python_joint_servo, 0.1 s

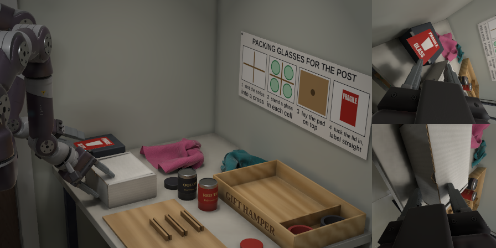R joints -53 60 24 98 51 -47 -88, 414 72 58, 71 1 -70, 70 1 71, 62. L joints 22 28 78 93 -15 -82 42, 408 270 118, 89 8 -45, 39 -64 66, 50. Torso joints 852. Base. Camera -139 -1389 838, 46 81 -36, 87 -49 1
right.servo_j([-0.927, 1.048, 0.414, 1.715, 0.891, -0.815, -1.533])
right.gripper.move(0.062)
left.servo_j([0.391, 0.495, 1.366, 1.615, -0.270, -1.424, 0.734])
left.gripper.move(0.050)
torso.move(0.852)
base.move(0.000, 0.000, 0.000)

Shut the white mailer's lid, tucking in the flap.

right.servo_j([-0.922, 1.058, 0.411, 1.705, 0.888, -0.803, -1.540])
right.gripper.move(0.060)
left.servo_j([0.365, 0.507, 1.345, 1.623, -0.145, -1.411, 1.009])
